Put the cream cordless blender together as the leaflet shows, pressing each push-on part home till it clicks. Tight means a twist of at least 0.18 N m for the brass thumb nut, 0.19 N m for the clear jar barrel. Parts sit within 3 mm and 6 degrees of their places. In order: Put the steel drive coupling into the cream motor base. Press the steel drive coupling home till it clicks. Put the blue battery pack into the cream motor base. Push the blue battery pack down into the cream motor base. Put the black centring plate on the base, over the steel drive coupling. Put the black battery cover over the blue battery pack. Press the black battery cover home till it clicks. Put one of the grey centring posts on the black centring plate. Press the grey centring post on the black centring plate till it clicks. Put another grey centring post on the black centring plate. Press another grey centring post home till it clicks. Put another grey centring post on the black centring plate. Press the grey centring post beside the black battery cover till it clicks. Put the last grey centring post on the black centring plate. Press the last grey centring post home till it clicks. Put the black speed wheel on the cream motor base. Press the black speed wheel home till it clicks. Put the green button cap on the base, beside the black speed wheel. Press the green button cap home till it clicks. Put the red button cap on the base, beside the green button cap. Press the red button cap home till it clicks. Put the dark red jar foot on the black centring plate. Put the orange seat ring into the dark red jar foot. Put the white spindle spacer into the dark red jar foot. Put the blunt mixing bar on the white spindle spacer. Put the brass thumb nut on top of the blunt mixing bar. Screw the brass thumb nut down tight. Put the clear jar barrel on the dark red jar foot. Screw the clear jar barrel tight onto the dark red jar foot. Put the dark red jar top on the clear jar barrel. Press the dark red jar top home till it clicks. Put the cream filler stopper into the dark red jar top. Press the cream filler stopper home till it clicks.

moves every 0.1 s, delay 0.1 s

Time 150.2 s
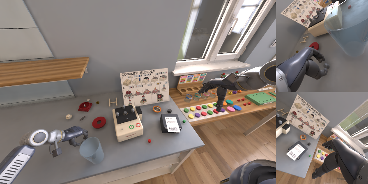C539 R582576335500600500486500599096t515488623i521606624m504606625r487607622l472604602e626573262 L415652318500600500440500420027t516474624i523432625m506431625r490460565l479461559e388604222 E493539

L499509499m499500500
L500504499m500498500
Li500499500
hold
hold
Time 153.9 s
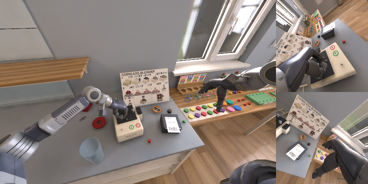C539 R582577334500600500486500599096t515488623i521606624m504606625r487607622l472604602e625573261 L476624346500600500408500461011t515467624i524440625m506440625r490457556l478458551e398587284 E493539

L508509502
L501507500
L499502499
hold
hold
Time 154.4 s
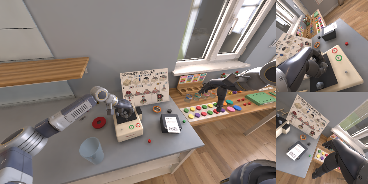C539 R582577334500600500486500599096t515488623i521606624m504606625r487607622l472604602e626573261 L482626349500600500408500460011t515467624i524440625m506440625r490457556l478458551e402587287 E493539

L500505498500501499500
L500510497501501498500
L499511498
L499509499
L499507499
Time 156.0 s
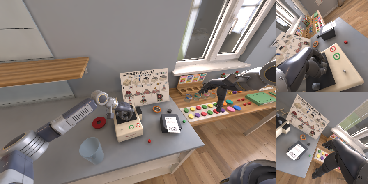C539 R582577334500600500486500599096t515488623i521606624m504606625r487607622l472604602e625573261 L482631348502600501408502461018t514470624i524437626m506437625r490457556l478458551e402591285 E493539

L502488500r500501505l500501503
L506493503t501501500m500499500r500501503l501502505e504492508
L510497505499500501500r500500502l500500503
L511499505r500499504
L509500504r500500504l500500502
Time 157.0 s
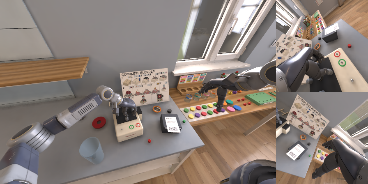C539 R582576334500600500486500599096t515488623i521606624m504606625r487607622l472604602e625573261 L487627352501600500408501461025t515472624i524432626m506433625r490459565l478460558e406587291 E493539

L498517498t500503501r500500501l500501501
L497519498t500505502
L497522498t500506503
Lt500507503
L498523498t500509503
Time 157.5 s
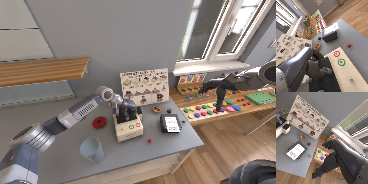C539 R582576335500600500486500599096t515488623i521606624m504606625r487607622l472604602e625573263 L487628353501600501408501461021t515469622i524432626m506433625r490460566l479461560e407588292 E493539

hold
L498523499499500500500t500511504
Lt501512504
Lt501512504
L497525498t501513503
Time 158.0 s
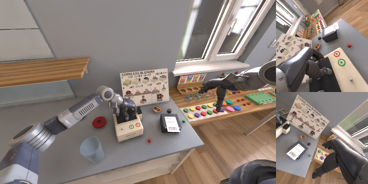C539 R582576335500600500486500599096t515488623i521606624m504606625r487607622l472604602e625573263 L487628353500600500408500460022t515470624i524432626m506433625r490460566l478461560e407588292 E493539

L497527498
L497528498t501513503
hold
Lt502513502
hold
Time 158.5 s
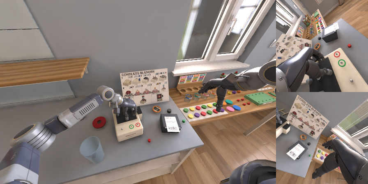C539 R582576335500600500486500599096t515488623i521606624m504606625r487607622l472604602e625573263 L487628353500600501408500460025t514472625i524432626m506433625r490460566l478461560e407588293 E493539

L495526499t503513502
L497514498e497505495
L498500498t503512502
L494487497500498498500t504512502
L486474494502495497500t503507500
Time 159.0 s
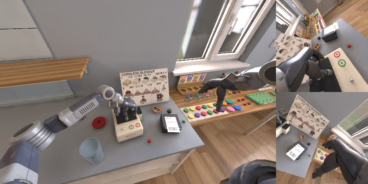C539 R582577335500600500486500599096t515488623i521606624m504606625r487607622l472604602e625573261 L487627351499600499408498460034t516482626i524432626m506433625r490460566l478461560e407586292 E493539

L471467489503489496500t499493499
L456467486503482495500t498490498e464495469
L449470485503478495500t498491498e462497461
L448472485503475495500t499495499e466499457
L449473485504473495500e470499455
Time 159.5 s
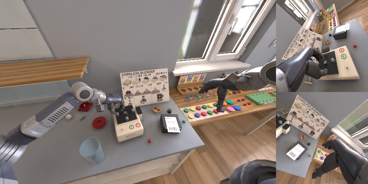C539 R582576334500600500486500599096t515488623i521606624m504606625r487607622l472604602e626573261 L467610346506600506425508435027t515475625i524432626m506433625r490460566l478461560e392584278 E493539

L450474485505472495500e475499455
L450474485506472496500
L450473485506471497500
L450473485506471498500
L450474485506472499500e491494468
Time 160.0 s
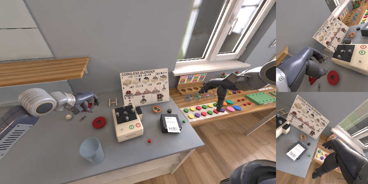C539 R582576335500600500486500599096t515488623i521606624m504606625r487607622l472604602e626573261 L440594338507597521471522407026t515474625i524432626m506433625r490460566l478461560e380584253 E493539

L450474485506474499500e493491470
L451474486506476500500e494491473
L458477488505480501500
L466481490503485501500
L475486493502491500500
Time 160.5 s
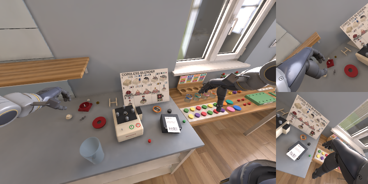C539 R582576335500600500486500599096t515488623i521606624m504606625r487607622l472604602e626573262 L414581331495594533514533407026t515474625i524432626m506433625r490460566l478461560e376581237 E493539

L483491495501494500500
L492496496
hold
L500500499
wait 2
Rr500499500
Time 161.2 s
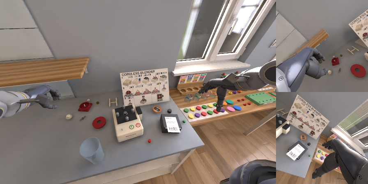C539 R582576335500600500486500599096t515488623i521606624m504606625r487607622l472604602e626573262 L407577329493594533521534408026t515474625i524432626m506433625r490460566l478461560e376579234 E493539

Ri501500500m501500500r500480501l501492504
Ri502500500m502500500r501448487l503463506
Ri502500500r502437457l507439486
Rr502458447l506446460
Rr502486461l505473456
Rr501499487l501496474
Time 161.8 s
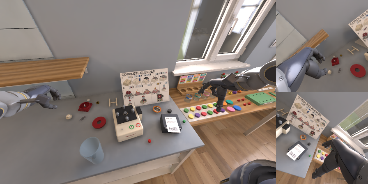C539 R582576335500600500486500599096t515488623i523606624m506606625r489541583l478543590e626573262 L407577329493594533521534408026t515474625i524432626m506433625r490460566l478461560e376579234 E493539

Rr500500498l500500491
R500501500t500504501i501493501m500496500r500500497l500501494
R503511502t500512501i501485501m500488500
R506522507i500486501m500488500
R506531518t500513500i500489500m500488500
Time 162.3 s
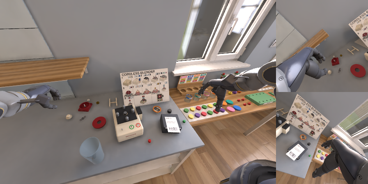C539 R583579335500600500486500599092t515493624i524598626m506602625r490540567l479539560e625575261 L407577329493594533521534408026t515474625i524432626m506433625r490460566l478461560e376580234 E493539

R505536529t500512500i500489500m500488500
R503536535501500500500t500513500i500489500m500488500e493516512
R501535537502500500500t500506500i500496500m501489500e493514513
R500534537503502500500t500505500i500496500m501495500
R499534537504503500500t500504500m500496500
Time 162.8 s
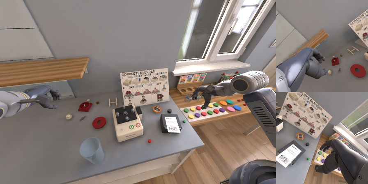C539 R585598351500600500486500599055t515511624i524580626m506582625r490540566l479539559e622585266 L407577329493594533521534408026t515474625i524432626m506433625r490460566l478461560e376580233 E493539

R498533537505503500500t500499500i500500499m500499500
R497533538504502500500t500509499i499495499m500494499r500500499l500500499
R496534538503499500500t500502500i500499500m500499500l501500500e488510520
R494535537502495500500t500510499i500495500m500495499r500500499l500500499e488507521
R491536534500492500500t500498500i500502500m500502500r500500501l500500501e486505524
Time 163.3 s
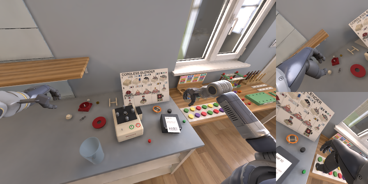C539 R583617373499600505488494599044t515518624i523577625m506576625r490540566l479539559e615593276 L407577329493594533521534408026t515474625i524432626m506433625r490460566l478461560e376579233 E493539

R486537531498489499500i500502500
R479538523498487499500
R473537514498487499500
R473531504498490500500
R477525496499493500500
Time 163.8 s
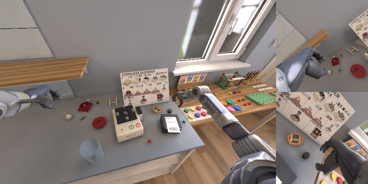C539 R574639387500600501468499595047t515516624i524578625m507578625r490540567l478539560e606597288 L407577329493594533521534408026t515474625i524432626m506433625r490460566l478461560e376579233 E493539

R486519495500496500500
R494514497e497503500
R499508499
hold
hold
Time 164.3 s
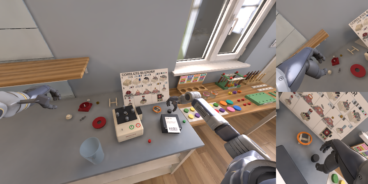C539 R567649386500600500461500592047t515516624i524578625m507578625r490540567l478539560e603600289 L407578329493594534521534408026t515474625i524432626m506433625r490460566l478461560e376580233 E493539

hold
hold
hold
R500498499
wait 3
R499505497500499500500t500504500i500498500m500499500r500500499
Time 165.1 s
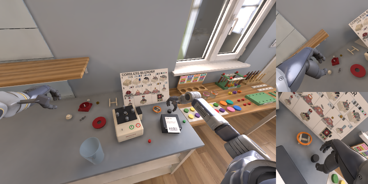C539 R567649386500600500461500592047t515516624i524578625m507578625r490540567l478539560e603600289 L407578329493594533521534408026t515474625i524432626m506433625r490460566l478461560e376580233 E493539

R498511496t501519497i499491499m500492498r500500498l500500498
R498515497t500505500i500498500m500498500r500500499l501500500
R499516498t501519496i499490499m499490498r500501498l501500498
R500514499t499491502i501502501m500502502r500500501l500500501
R501509499501500499500m500502501
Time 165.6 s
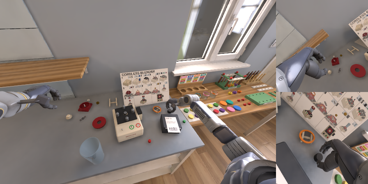C539 R566655385500600500460500592030t516528623i523573625m506573624r490540565l479539559e601603288 L407578329493594533521534408026t515474625i524432626m506433625r490460566l478461560e376580233 E493539

Rt499488502i501504501m500505502
R500502499500500500500t500495500i500502500m500502500
Rt500499500
R500499499
Rt500505500i500495500m500496500
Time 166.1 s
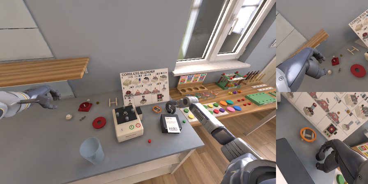C539 R566658385500600500460500592042t515518624i524575626m506575625r490540566l478539560e600604287 L407578329493594533521534408026t515474625i524432626m506433625r490460566l478461560e376580233 E493539

Rt500506500m500495500
R500500499i500495500m500495500
Rt500505500i500494500m500495500
Rt500504500i500494500m500495500
Rt500499500i500497500m500495500
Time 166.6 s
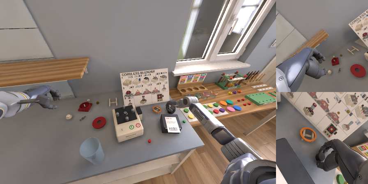C539 R566658385500600500460500592030t515524625i524569626m506569625r490540566l478539560e600604287 L407578329493594533521534408026t515474625i524432626m506433625r490460566l478461560e376580233 E493539

Rt501505499i500498499m500499499
Rt501513497i499495498m500497498r500501498l501500498
Rt502521494i499492497m500494497r500500497
Rt502521494i498490497m500492497l501500497
Ri498489497m500491497r500500497
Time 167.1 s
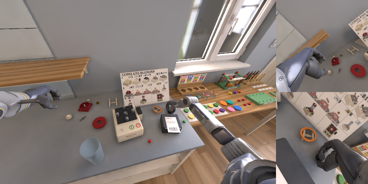C539 R566658385500600500460500592027t515526624i524568625m506568625r490540564l479539558e600604287 L407578329493594533521534408026t515474625i524432626m506433625r490460566l478461560e376580233 E493539

Rr500500497l501500497
Rr500500497
Rr500500497l500500498
Rr500500497l500500498
R500497499
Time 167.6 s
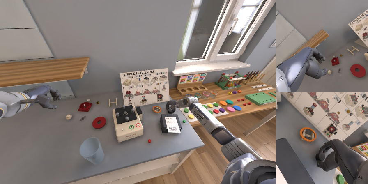C539 R566658385500600500460500592026t515526624i524567625m506568625r491540560l479539554e600604287 L407578329493594533521534408026t515474625i524432626m506433625r490460566l478461560e376580233 E493539

R497487498r499501498l500501498
R492474495
R481465488e508491500
R469461482500499500500r500501499l500501499e508490502
R462462478500493500500e505490504
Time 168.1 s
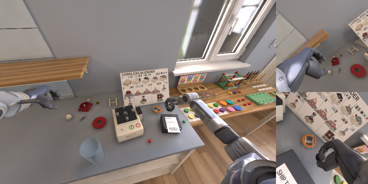C539 R560646382500600501460500592026t515526624i524567625m506568625r490541557l479541552e603602287 L407577329493594533521534408026t515474625i524432626m506433625r490460566l478461560e376580233 E493539

R461463477500487500500e503490506
R460466476501483501500r500501499l500501499e501490508
R458469475501481501500e499491510
R457473473500480501500e497491512
R456477471500478501500e495492513
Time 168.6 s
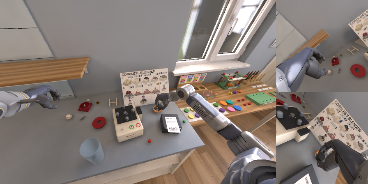C539 R537627368500600502436498577026t515526624i524567625m506568625r490542556l478542551e604597290 L407577329493594533521534408026t515474625i524432626m506433625r490460566l478461560e376579233 E493539

R455481470500476501500e491494515
R454485469500475501500e488494517
R453491469500474501500e485495519
R453496469500474500500e479496522
R452500469499474499500e475496524
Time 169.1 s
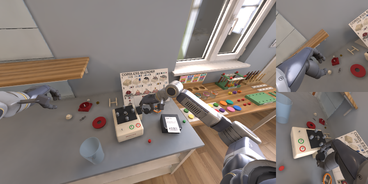C539 R512619351498600502408497539026t515526624i524567625m506568625r490542556l478542551e599593299 L407578329493594533521534408026t515474625i524432626m506433625r490460566l478461560e376579233 E493539

R451503470499474499500e471496524
R451506470499475499500e467498523
R453508471500478499500e465499520
R460510476500483500500e468501515
R469511481500489500500e475502510
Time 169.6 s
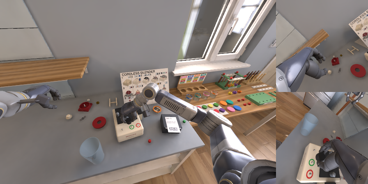C539 R485622335500600500400500493026t515526624i524567625m506568625r490542556l478542551e582591312 L407578329493594533521534408026t515474625i524432626m506433625r490460566l478461560e376580233 E493539

R481512487500495500500
R492512494500498501500
R498508498
R501502499
hold
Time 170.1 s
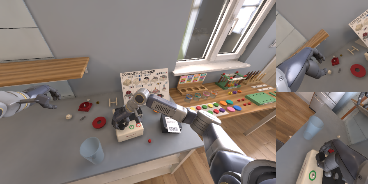C539 R477628330500600500401500485026t515526624i524567625m506567625r490542556l478542551e574593314 L407577329493594533521534408026t515474625i524432626m506433625r490460566l478461560e376579233 E493539

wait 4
R502500499
hold
hold
hold
R500505501
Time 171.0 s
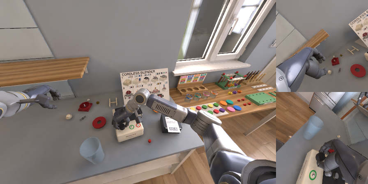C539 R478628330500600500401500485026t515526624i524567625m506567625r490542556l478542551e575593313 L407577329493594533521534408026t515474625i524432626m506433625r490460566l478461560e376579233 E493539

R499510502
R499510501
R500508499
R501506499
R501505500
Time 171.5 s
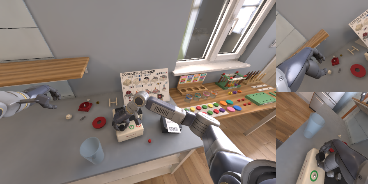C539 R477632331500600500401500485026t515526624i524567625m506568625r490542556l478542551e574595313 L407577329493594533521534408026t515474625i524432626m506433625r490460566l478461560e376579233 E493539

R501505499
R501504499
hold
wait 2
R501500499t500510498i500495499m500495499
Rt501500500i500499500m500499500
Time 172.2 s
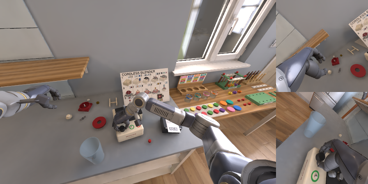C539 R477634331500600500401500485026t515526624i524567625m506567625r490542556l478542551e574596312 L407577329493594533521534408026t515474625i524432626m506433625r490460566l478461560e376579233 E493539

Rt500498500i500502500m500501500
R502497499t500498500i499503500m500503500
R502493499t500497500i500504500m500504500
R501488499t500496500i500504500m500505500r500499502l500499501
R499487499i500503500r500497503l501497503
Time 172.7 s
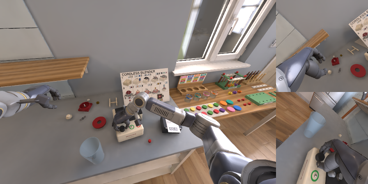C539 R477633331500600500401500485033t515523624i524571625m506571625r490542556l478542551e574596312 L407577329493594533521534408026t515474625i524432626m506433625r490460566l478461560e376579233 E493539

R496488499i500502500r500499506l500498504
R494493499l501499506
R492497499r500499503l501499505e493494505
R491499499r500500502
R490500499r500500502l500500502
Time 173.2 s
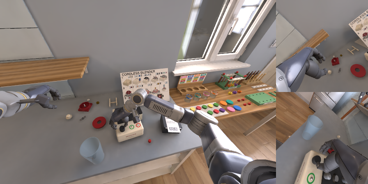C539 R474629331500600500401500485039t515520624i524574625m506574625r490540562l479539557e572593315 L407577329493594533521534408026t515474625i524432626m506433625r490460566l478461560e376579233 E493539

R490500499r500500502
R491500499r500500502l500500501
R496503499r500500502
R500507499
R503510499
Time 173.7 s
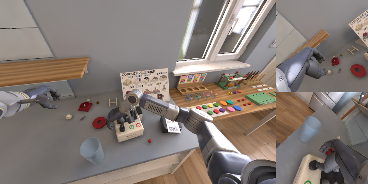C539 R469629331500600500401500485039t515520624i524574625m506574625r490540565l479539559e567593316 L407578329493594533521534408026t515474625i524432626m506433625r490460566l478461560e376579233 E493539

R503513499
R503518499
R503521499t501498501
R503521499
hold
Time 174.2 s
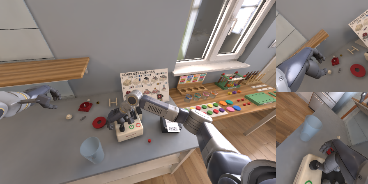C539 R469631332500600501401500486039t514521623i524574625m506574625r490540566l479539559e567593317 L407578329493594534521534409026t515474625i524432626m506433625r490460566l478461560e376580235 E493539

Rt501497502
hold
R503518499t501500502i500498500m500498500
R502510499t501500501
R502500499t501507500i499495499m500496499r500501498l500501498e505500499
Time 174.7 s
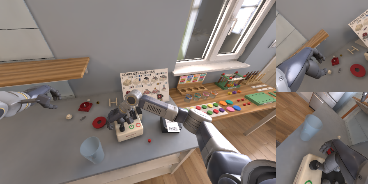C539 R469630332502600501401502486038t514521623i524574625m506574625r490540566l479539559e566593317 L407578329493594534521534409026t515474625i524432626m506433625r490460566l478461560e376580235 E493539

R507489500t502515497i499492498m500492497r500500497l501500497
R517478501t502519496i499490498m499490497r500500497l501500497
R535476502t500495501i501503501m500502501r500500502l500500502
R552481505r500500502l500500502
R560487508e542500482
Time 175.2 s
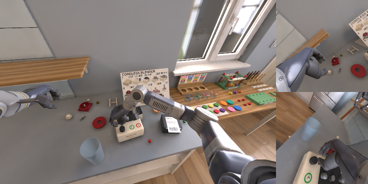C539 R477623332500600500401500485015t516535622i523565624m506565623r490540563l479539557e574591315 L407577329493594533521534408026t515474625i524432626m506433625r490460566l478461560e377579233 E493539

R561492510500501500500r500500501l500500501e541500479
R561496510499506500500e539504473
R561499509499512501500e538509466
R561503508500515503500e536513459
R561506509500517504500e532516454
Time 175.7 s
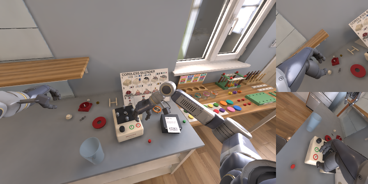C539 R510619338498600500400498495034t515522624i524572625m506571625r490540566l479539560e597593301 L407577329493594533521534408026t515474625i524432626m506433625r490460566l478461560e376579233 E493539

R561508509500520505500e524517452
R560511510501522504500e518518452
R558514511501524502500e512516455
R557515511500526501500e507513460
R557514513499528499500e505508467
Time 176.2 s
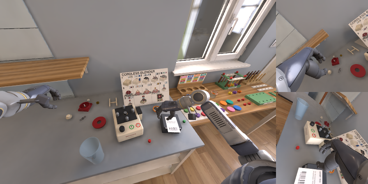C539 R543625345491599504407490535034t515522624i524572625m506571625r490540566l479539560e609603274 L407577329493594533521534408026t515474625i524432626m506433625r490460566l478461560e376579233 E493539

R556514515498530497500e504504476
R555512517497530496500e504500486
R554512520496529496500e504497495
R552514523497526496500e503495501
R548519522497522497500e501497505
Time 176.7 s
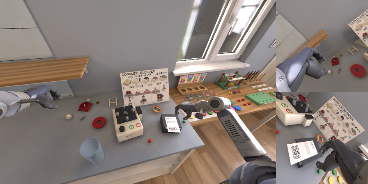C539 R574632354497600502439496580034t515522624i524572625m506571625r490540566l479539560e612605263 L407577329493594534521534408026t515474625i524432626m506433625r490460566l478461560e376579234 E493539

R532527515498515498500e496504503
R515532507500508499500e492510499
R504528502
R500520500
R499510499
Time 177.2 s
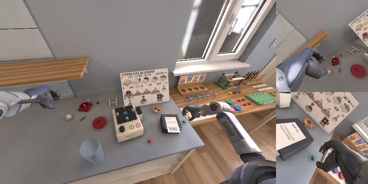C539 R590647362500600500461500592034t515522624i524572625m506571625r490540566l479539560e610608263 L407578329493594533521534408026t515474625i524432626m506433625r490460566l478461560e376580233 E493539

hold
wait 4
R499499499
hold
hold
hold
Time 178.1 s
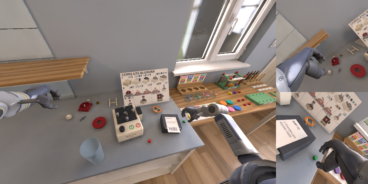C539 R589650362500600500461500592034t515522624i524572625m506571625r490540566l479539560e609609262 L407578329493594533521534408026t515474625i524432626m506433625r490460566l478461560e376580233 E493539

R498505499t500503500i500499500m500499500
R496511498500501500500t500509498i499496499m500497499r500500499l500500499
R497515498t500503500i500498500m500499500r499500500l501500500
R499515499t500509498i499495499m500496499r500500498l500500498
R500513499t500499500i500501500m500500501r500500501l500500501
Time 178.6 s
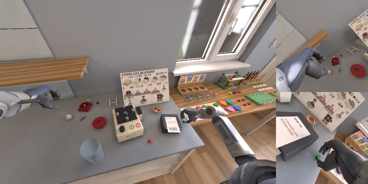C539 R588655361500600500461500592027t515527623i524569625m506570625r490540566l479539559e607611262 L407578329493594533521534408026t515474625i524432626m506433625r490460566l478461560e376580233 E493539

R500509499t501507498i500496499m500496499r500500499l500500499
Rt500495502i501501501m500500501r500500501l500500501
hold
Ri500502501
Rt500498500
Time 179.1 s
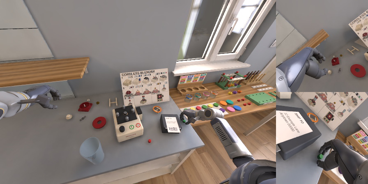C539 R588658361500600500461500592026t515527624i524568626m506568625r490540566l478539559e606613261 L407578329493594533521534408026t515474625i524432626m506433625r490460566l478461560e376580233 E493539

Rt500505500i500495500m500496500
R500500499t500506500i500494500m500495500
R500501499i500494500m500495500
Rt500505500i500494500m500495500
Rt500505500i500494500m500495500
Rt500501500i500496500m500494500
